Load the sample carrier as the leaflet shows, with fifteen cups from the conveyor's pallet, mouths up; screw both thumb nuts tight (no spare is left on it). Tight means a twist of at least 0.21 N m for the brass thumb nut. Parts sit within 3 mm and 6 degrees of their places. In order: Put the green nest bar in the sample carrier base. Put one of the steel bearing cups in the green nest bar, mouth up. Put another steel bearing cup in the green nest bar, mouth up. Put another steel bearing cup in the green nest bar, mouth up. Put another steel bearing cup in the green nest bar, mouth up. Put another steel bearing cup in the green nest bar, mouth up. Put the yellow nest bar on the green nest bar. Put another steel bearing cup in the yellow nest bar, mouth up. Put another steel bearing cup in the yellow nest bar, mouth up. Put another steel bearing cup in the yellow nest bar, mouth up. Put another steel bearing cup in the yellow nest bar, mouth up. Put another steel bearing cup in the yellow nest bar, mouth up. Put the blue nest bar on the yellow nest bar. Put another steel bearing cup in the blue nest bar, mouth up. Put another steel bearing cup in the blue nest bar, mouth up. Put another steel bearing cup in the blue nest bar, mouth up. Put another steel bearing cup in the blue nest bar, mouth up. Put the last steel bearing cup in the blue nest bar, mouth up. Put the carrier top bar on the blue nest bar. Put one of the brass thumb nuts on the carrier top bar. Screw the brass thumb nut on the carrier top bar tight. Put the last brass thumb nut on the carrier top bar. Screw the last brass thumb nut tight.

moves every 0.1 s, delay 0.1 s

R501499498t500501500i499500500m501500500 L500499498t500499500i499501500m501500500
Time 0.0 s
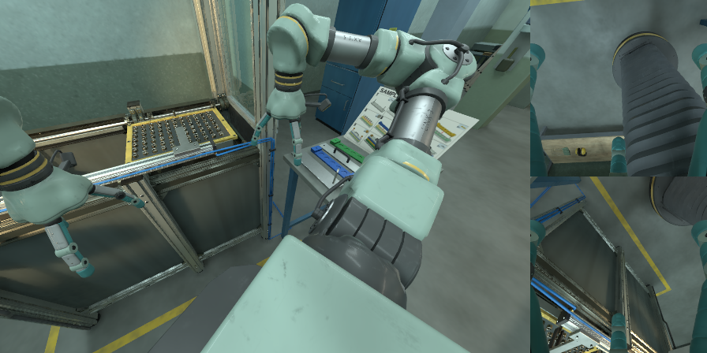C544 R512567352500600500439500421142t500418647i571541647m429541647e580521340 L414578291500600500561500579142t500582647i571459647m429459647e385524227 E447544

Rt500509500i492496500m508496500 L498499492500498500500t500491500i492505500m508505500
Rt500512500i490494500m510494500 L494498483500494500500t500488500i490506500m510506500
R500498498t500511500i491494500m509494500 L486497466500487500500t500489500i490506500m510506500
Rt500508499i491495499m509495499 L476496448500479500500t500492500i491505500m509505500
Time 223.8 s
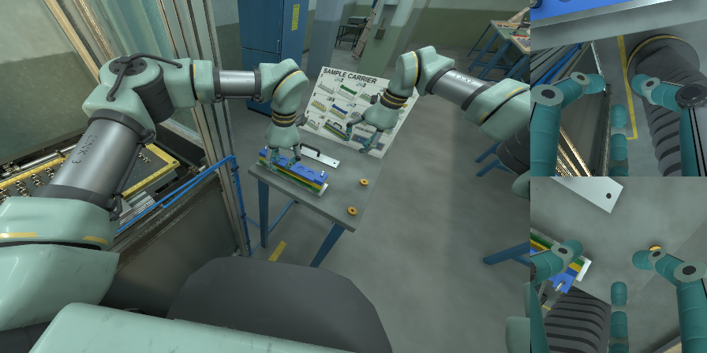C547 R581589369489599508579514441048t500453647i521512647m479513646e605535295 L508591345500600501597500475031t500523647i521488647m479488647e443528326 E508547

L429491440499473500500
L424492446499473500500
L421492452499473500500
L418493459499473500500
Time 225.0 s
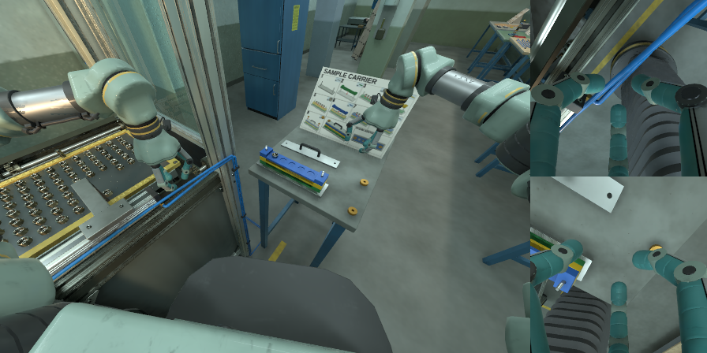C547 R582589370489599508579514441048t500453647i521512647m479513646e606535296 L433587330501600500580500560031t500523647i521488647m479488647e375533293 E508547

L420505543500475501500
L420510542500475501500
L421515543501476501500
L421520542501476501500
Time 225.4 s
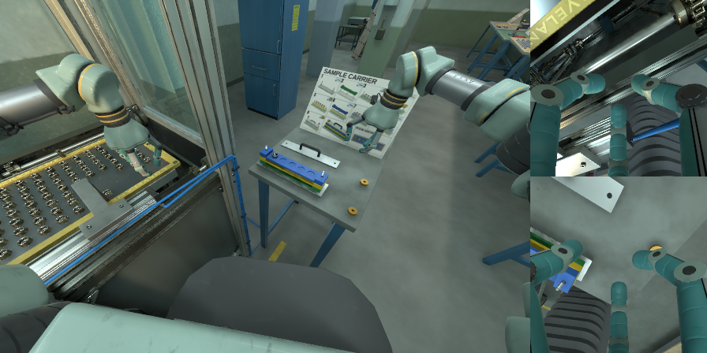C547 R582589370489599508579514441048t500453647i521512647m479513646e606535296 L408589344501600499560500580031t500523647i521488647m479488647e369536286 E508547

L422522542501477501500
L422524541500477501500
L425524539500478502500
L432522533501480502500
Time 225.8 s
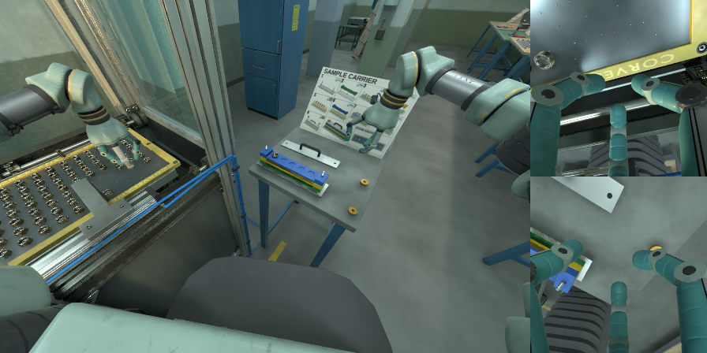C547 R582589370489599508579514441048t500453647i521512647m479513646e606535296 L383597358501600499537500593031t500523647i521488647m479488647e370539287 E508547

L439519526501483502500
L442517515501486501500
L436516496501488501500
L432514475501490501500
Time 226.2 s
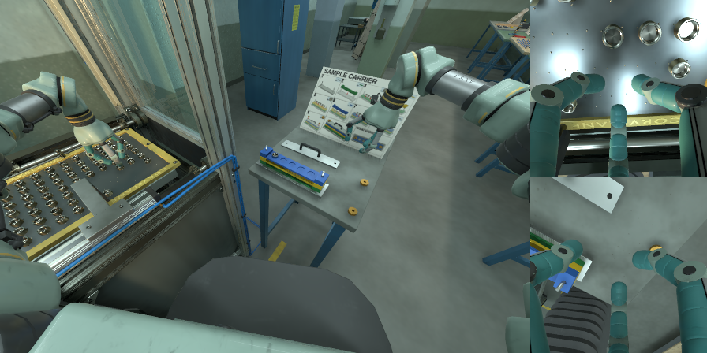C547 R582589369489599508579514441048t500453647i521512647m479513646e606535296 L362603366501600499519501598031t500523647i521488647m479488647e376542296 E508547

L433511455
L442508447
L456505451
L471502463
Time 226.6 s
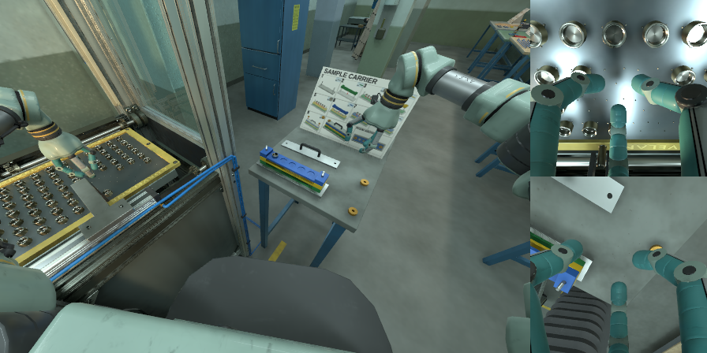C547 R582589369489599508579514441048t500453647i521512647m479513646e606535296 L341608353501600500512500599031t500523647i521488647m479488647e372545290 E508547

L485500479
L494499490
hold
hold
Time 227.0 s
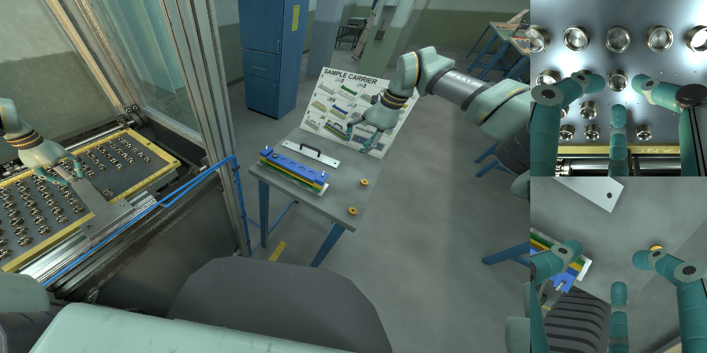C547 R582589370489599508579514441048t500453647i521512647m479513646e606535296 L336608347500600500512500599031t500523647i521488647m479488647e367545283 E508547

hold
hold
hold
L503498498
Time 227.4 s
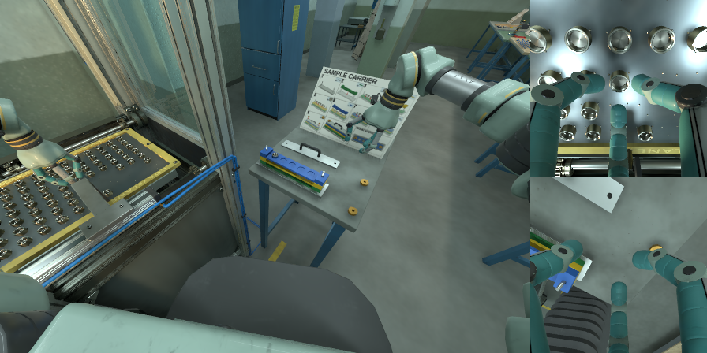C547 R582589370489599508579514441048t500453647i521512647m479513646e606535296 L335609346500600500512500599031t500523647i521488647m479488647e367545283 E508547

L504497499
L505497499
hold
hold
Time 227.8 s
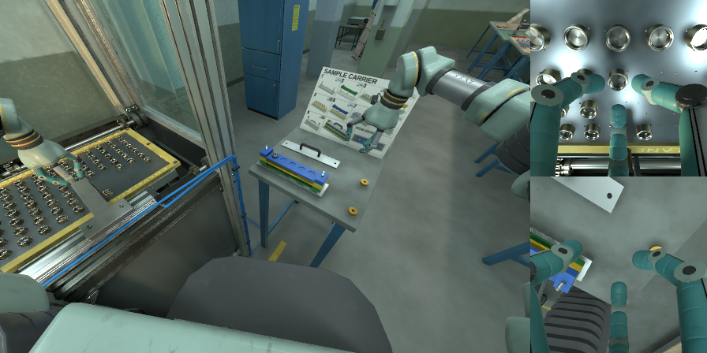C547 R582589370489599508579514441048t500453647i521512647m479513646e606535296 L336608347500600500512500599031t500523647i521488647m479488647e367545283 E508547

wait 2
L501501498
L502506497
L502512497
L502515497
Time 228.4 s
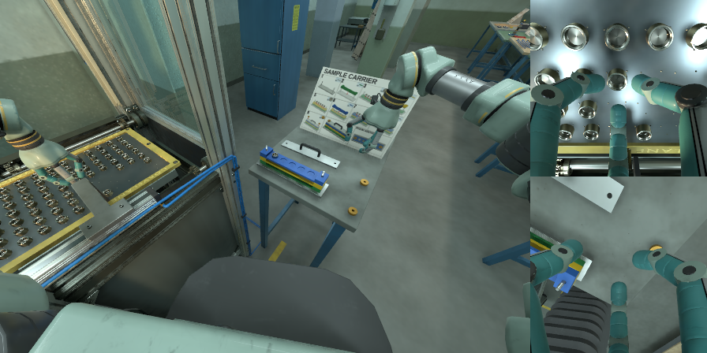C547 R582589370489599508579514441048t500453647i521512647m479513646e606535296 L336609347500600500512500599031t500523647i521488647m479488647e366546282 E508547

L501515497
L501513498
L501508498
hold
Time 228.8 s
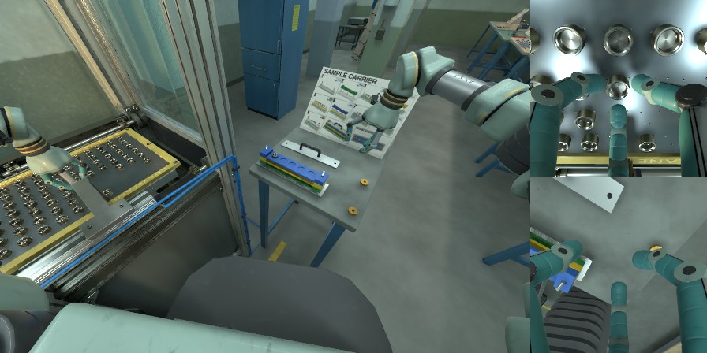C547 R582589370489599508579514441048t500453647i521512647m479513646e606535296 L336614346500600500512500599031t500523647i521488647m479488647e366548282 E508547

hold
hold
hold
Lt500494500i495503500m505503500
hold
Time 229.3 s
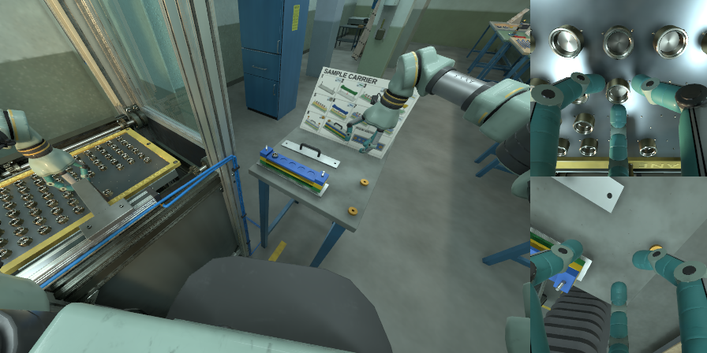C547 R582589370489599508579514441048t500453647i521512647m479513646e606535296 L336616346500600500512500599031t500523647i521488647m479488647e366548282 E508547

Lt500494500m505503500
Lt500498499i498501499m503502499
Lt500495498i494504497m506504497
Lt500494497i493504496m508505496
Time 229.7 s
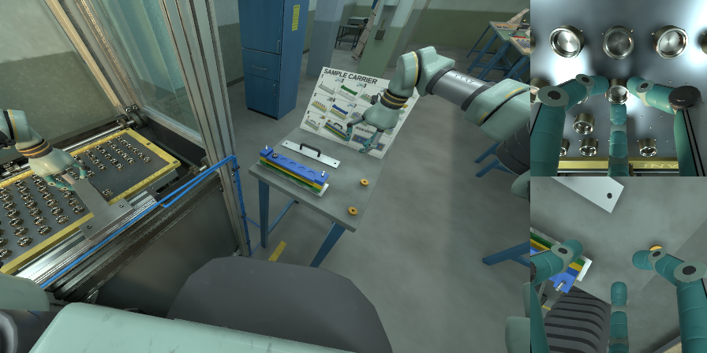C547 R582589370489599508579514441048t500453647i521512647m479513646e606535296 L336616346500600500512500599022t500518647i517490647m483490647e366548282 E508547

Lt500493497i492505496m508505496
hold
L501495498i493504497
L501491498
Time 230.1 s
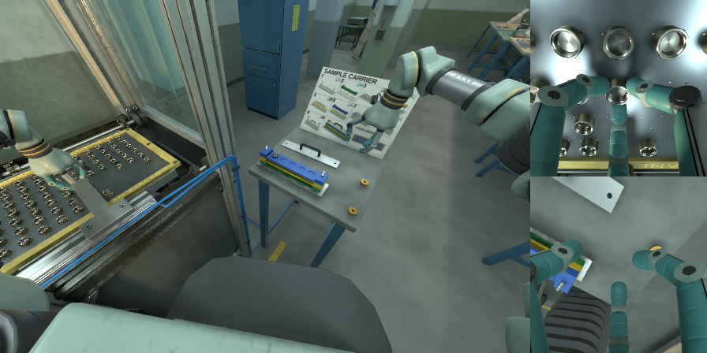C547 R582589370489599508579514441048t500453647i521512647m479513646e606535296 L336616346500600500512500599020t500517647i516491646m484491647e366548282 E508547

L501486498
L502482498
L502480498
L502480499
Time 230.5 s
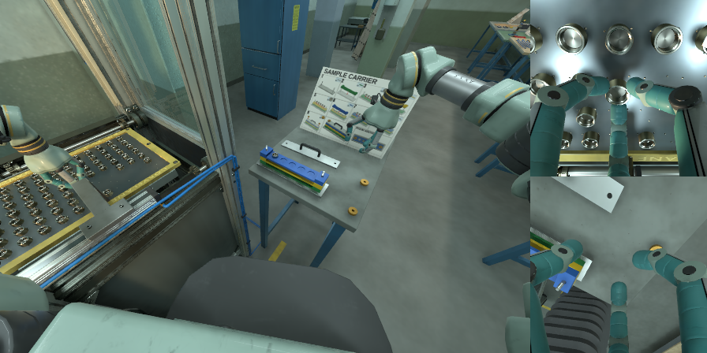C547 R582589370489599508579514441048t500453647i521512647m479513646e606535296 L336612346500600500512500599020t500517647i516491646m484491647e366547282 E508547

L502484499
hold
hold
hold
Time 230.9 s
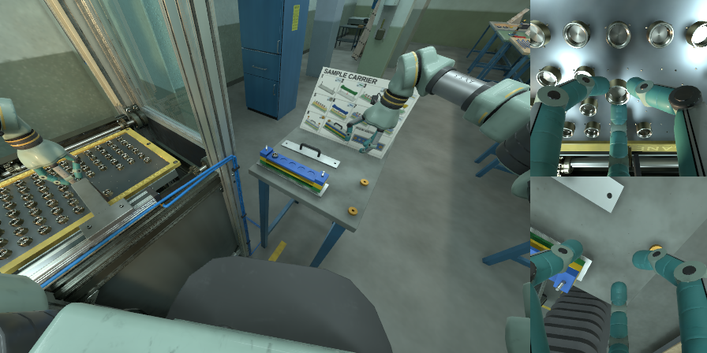C547 R582589370489599508579514441048t500453647i521512647m479513646e606535296 L336608346500600500512500599020t500517647i516491646m484491647e366545282 E508547

hold
L508497506
L517496516
L532495533
L544493546m509503496
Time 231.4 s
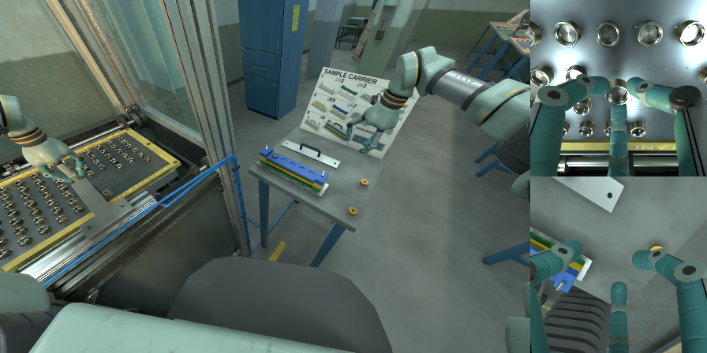C547 R582589370489599508579514441048t500453647i521512647m479513646e606535296 L339607349500600500512500599020t500517647i516491646m484491647e367545284 E508547

L558490550500501501500
L567487543500503501500
L569483522501505501500e509488511
L567481501501507500500
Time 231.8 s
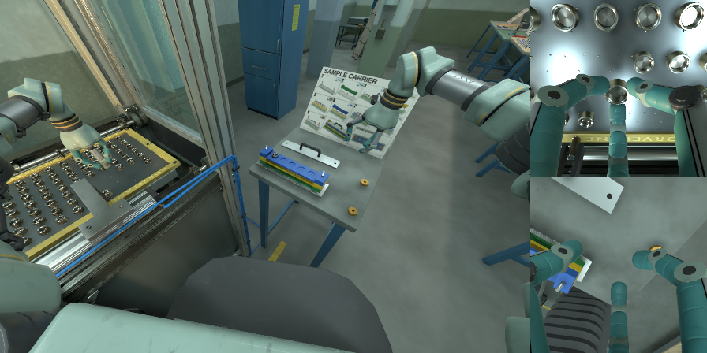C547 R582589369489599508579514441048t500453647i521512647m479513646e606535295 L357605364500600499514501599020t500517646i517491646m485490647e375544295 E508547

L566478482501509500500m507505497
L569477469500510499500
L572475462500512499500
L574474459499512499500
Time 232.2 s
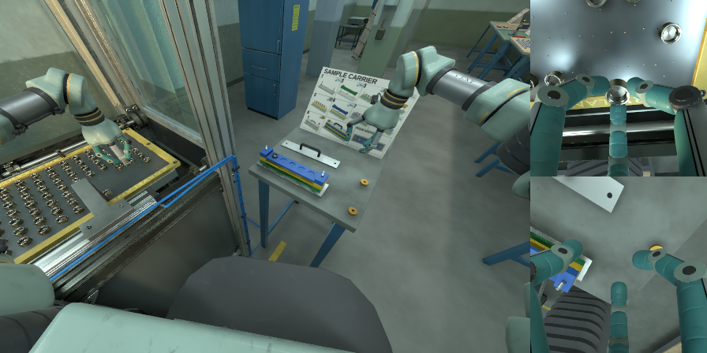C547 R582589369489599508579514441048t500453647i521512647m479513646e606535296 L379598360499600501523500597020t500517646i517491646m484490647e372540290 E508547

L575474457499513500500
L576475457499513500500
L576478456500513500500
L577483456500514499500
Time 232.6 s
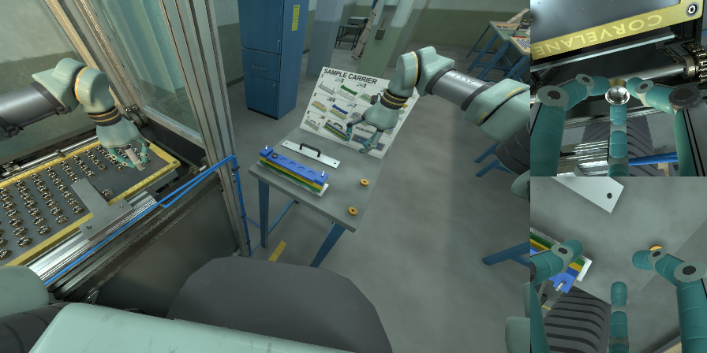C547 R582589370489599508579514441048t500453647i521512647m479513646e606535296 L403591347499600501537500593020t500517646i517491646m484491647e369537285 E508547

L578488455499515499500
L578493455499515499500
L579496455499515500500e525491532
L579498456499515500500e532490538
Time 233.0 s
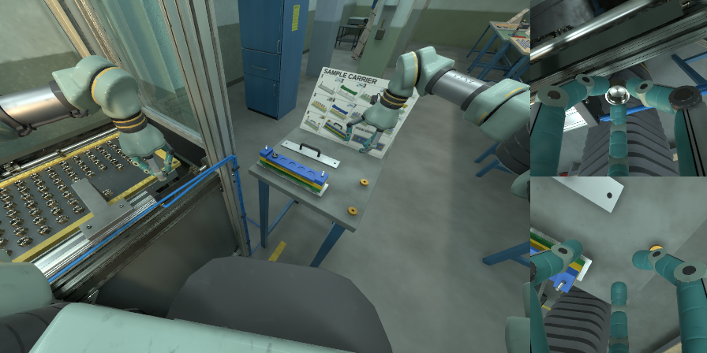C547 R582589370489599508579514441048t500453647i521512647m479513646e606535296 L427587334499600501551500586020t500517646i517491646m484491647e372535289 E508547

L580499458499515500500e540489544
L581499461499515499500
L583500471499516499500
L585502488499516499500
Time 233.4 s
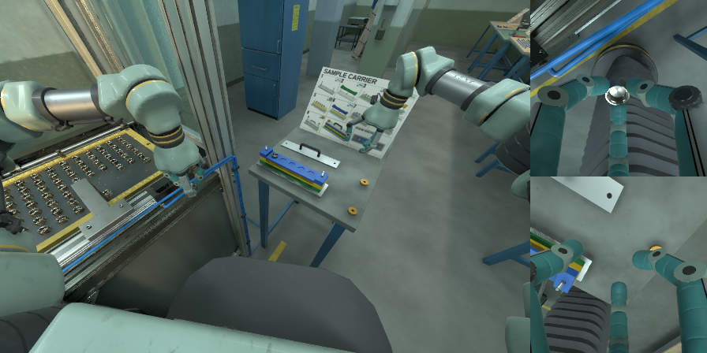C547 R582589370489599508579514441048t500453647i521512647m479513646e605535296 L453587321499600501565500576020t500517646i517491646m484491647e383532302 E508547

L586504506499517499500
L583505523499516499500
L580506534500515499500
L578506540500515499500
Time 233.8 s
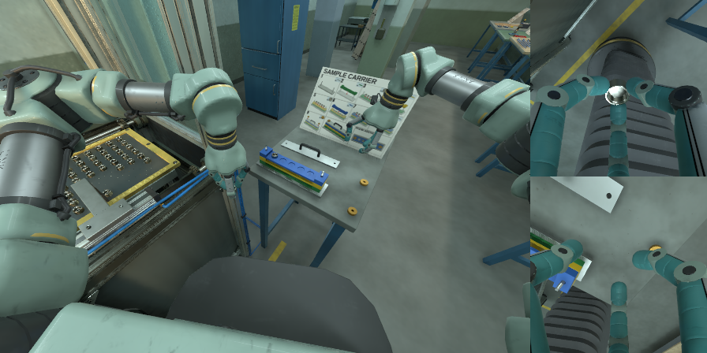C547 R581589370489599508579514441048t500453647i521512647m479513646e605535296 L480589323499600500578501563020t500517646i517491646m484491647e407530318 E508547

L577507542501514499500
L576508543501513499500
L576509544501511500500
L575510545501509500500
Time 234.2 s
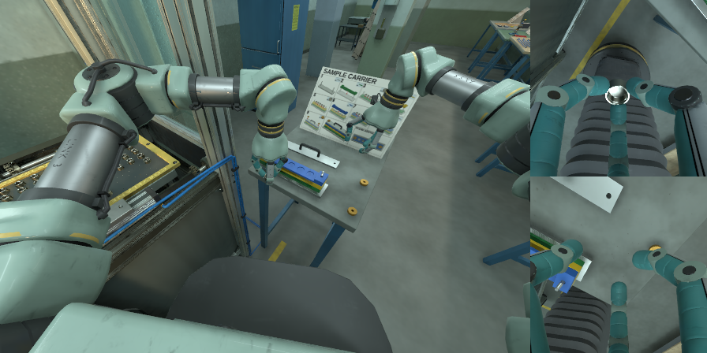C547 R581589369489599508579514441048t500453647i521512647m479513646e605535296 L505591337499600500586501550020t500517646i517491646m484491647e432530326 E508547

L573510544501507499500
L567509540501506499500i492503497m508504496
L560509536501505499500
L548514530501504499500
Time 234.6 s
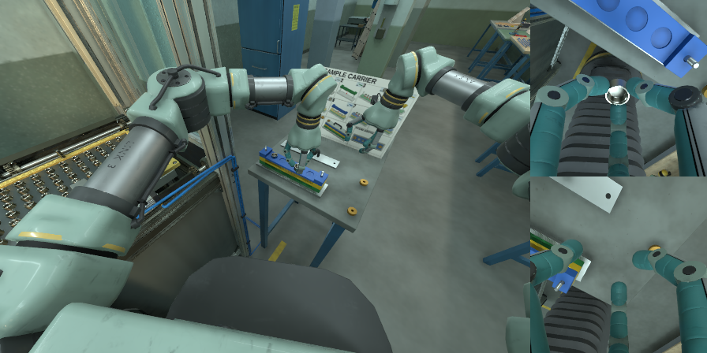C547 R581589369489599508579514441048t500453647i521512647m479513646e605535295 L528595351499600499590502543020t500517646i516490646m484491647e460532326 E508547

L535518522502503499500
L520519514
L509515507
L501509503501501499500
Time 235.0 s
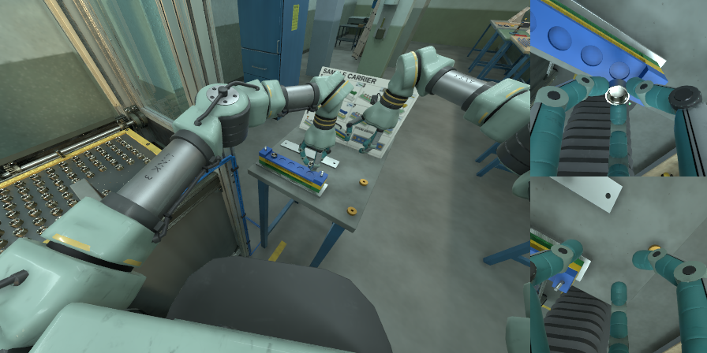C547 R581589369489599508579514441048t500453647i521512647m479513646e605535296 L540601358499600500592501540020t500517646i516490646m484491647e478537321 E508547

hold
hold
hold
hold
hold
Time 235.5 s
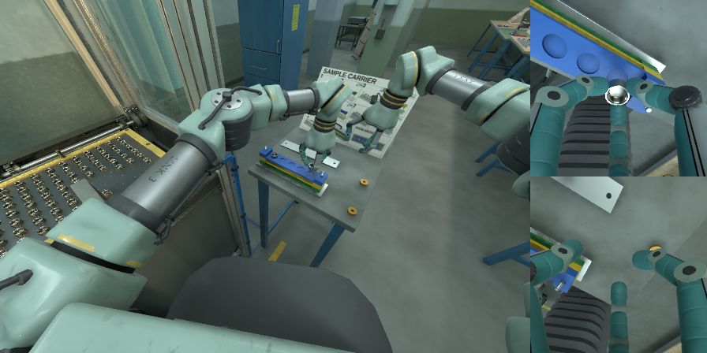C547 R581589369489599508579514441048t500453647i521512647m479513646e605535296 L540603359499600500592500539020t500517646i516490646m484491647e480539321 E508547

hold
L497499498
L495499498
hold
hold
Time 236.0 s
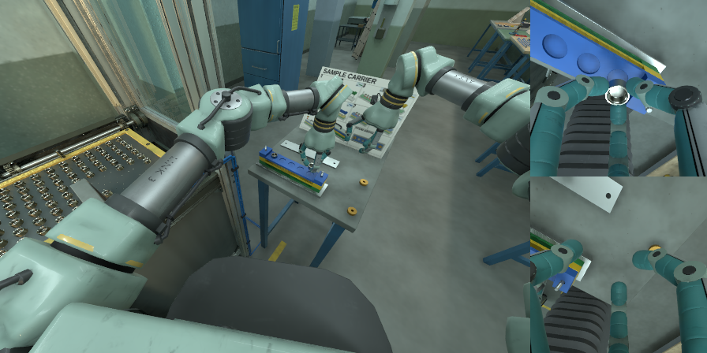C547 R581589369489599508579514441048t500453647i521512647m479513646e605535296 L540603359500600500592500539020t500517646i516490646m484491647e480539321 E508547

Lt500495498i493505497m509503496
hold
hold
L499503498
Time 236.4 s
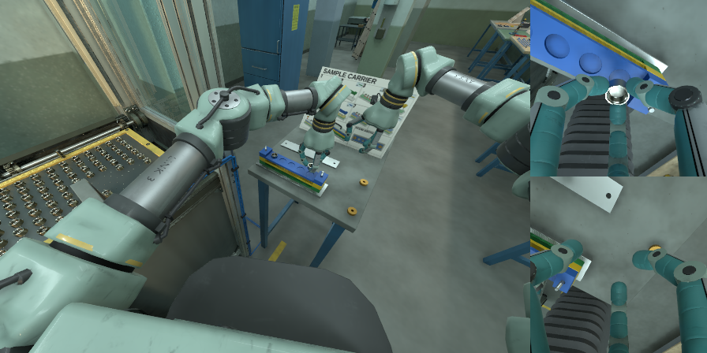C547 R581589369489599508579514441048t500453647i521512647m479513646e605535296 L540603359500600500592500539020t500517646i517490647m485490647e479539322 E508547

L500507497
L500513496
L500516496i491503497m507505497
L499515497
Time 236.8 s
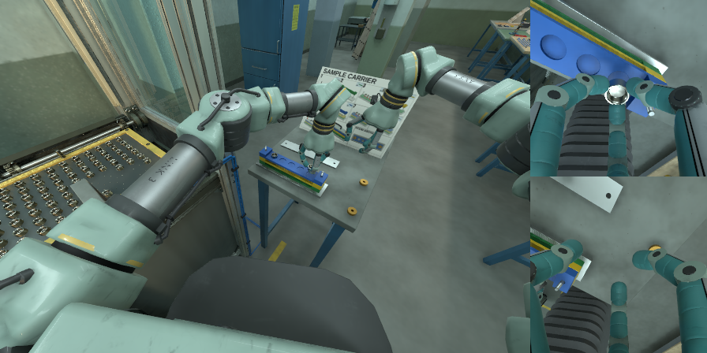C547 R581589369489599508579514441048t500453647i521512647m479513646e605535296 L540605358500600500592500539020t500517646i517491647m485489646e479540322 E508547

L498512498
L498507498
hold
hold
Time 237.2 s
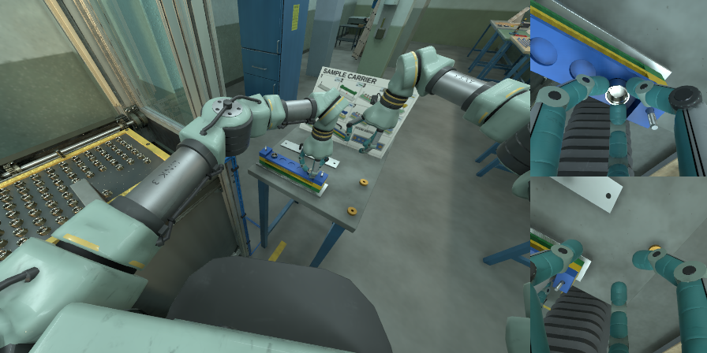C547 R581589369489599508579514441048t500453647i521512647m479513646e605535295 L540610358500600500592500539020t500517646i517490647m484490647e479543322 E508547

hold
Lt500497499i496502498m504502498
Lt500499500i499500500m500499500
Lt500501500i501499500m499499500
Lt500503500i503498500m497499500
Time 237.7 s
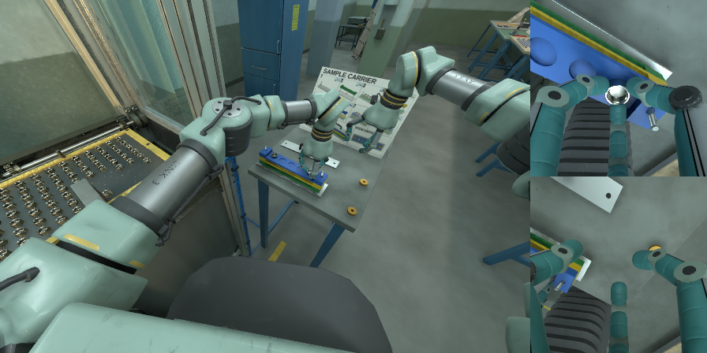C547 R581589369489599508579514441048t500453647i521512647m479513646e605535296 L540610358500600501592500539021t500518647i517490647m484490647e479543322 E508547

Lt500504500i504498500m496498500
Lt500506500i504498500m495498500
Lt500506500i504498500
Lt500506500m496498500
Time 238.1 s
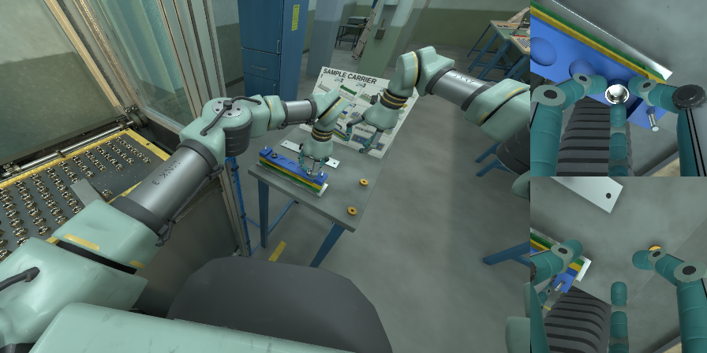C547 R581589369489599508579514441048t500453647i521512647m479513646e605535296 L540610358500600501592500539027t500521646i519489646m481489646e479543322 E508547

L498494498i503498500
L497484498
L489470493500498500500t500499500i498501500m501501500
L476456485500496500500t500494499i493504498m507504498
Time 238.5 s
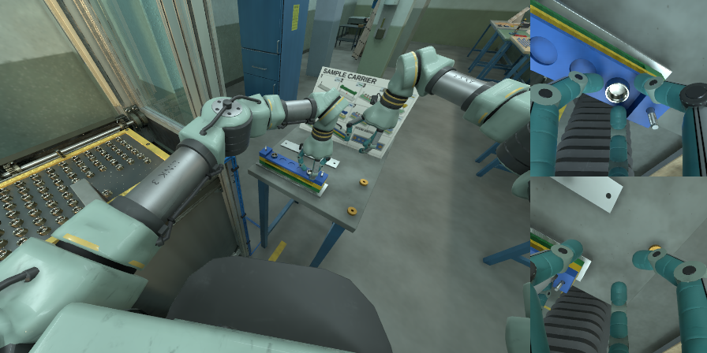C547 R581589369489599508579514441048t500453647i521512647m479513646e605535296 L540609358499600500592500539036t500526646i523487646m478487646e479543322 E508547

L459454475500494500500t500498500i498501500m501501500
L445463467500492500500t500498499i497502499m503502499e432477513
L434475461500490500500t500502501i502499501m498499501
L427483457499489500500t500501501i502499501
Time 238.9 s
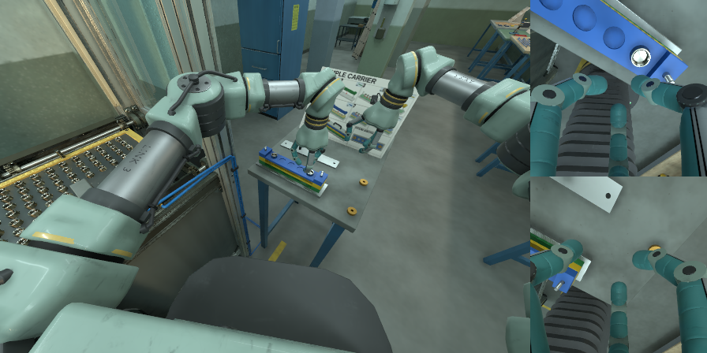C547 R581589369489599508579514441048t500453647i521512647m479513646e605535296 L530596352500600501590500544028t500523646i519489646m481489646e464533325 E508547

L423486454499488500500t500501501m498499501
L421488453499487500500
L420489452499487501500
L419490451499486501500
